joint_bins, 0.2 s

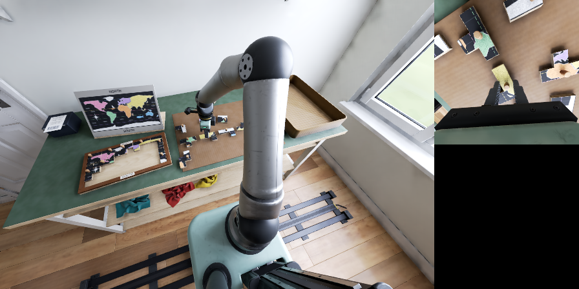R joints 17 30 25 111 -17 43 -51, 515 25 32, 0 0 -100, 93 -36 0, 28. Torso joints 469. Base. Camera 3 128 631, 57 -18 -80, -30 -95 0

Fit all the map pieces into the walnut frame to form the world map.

128 128 128 128 128 128 128 0 128 128 128 128
